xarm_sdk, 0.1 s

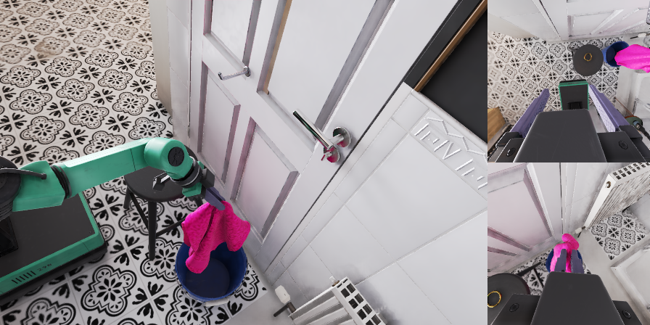R 525 -525 753, 46 -34 -82, -58 -81 0, 8. L 541 27 1084, 0 0 -100, 0 -100 0, 80. Camera 271 -812 1457, 44 42 -80, 82 -56 15
right.set_servo_cartesian([525.5, -525.0, 753.4, 179.8, -34.9, -35.5])
right.set_gripper_position(88)
left.set_servo_cartesian([540.8, 27.2, 1083.8, -179.9, 0.2, 0.0])
left.set_gripper_position(850)

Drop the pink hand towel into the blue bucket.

right.set_servo_cartesian([524.7, -524.8, 753.8, 180.0, -35.2, -36.0])
right.set_gripper_position(65)
left.set_servo_cartesian([540.8, 27.1, 1083.7, -179.9, 0.1, -0.1])
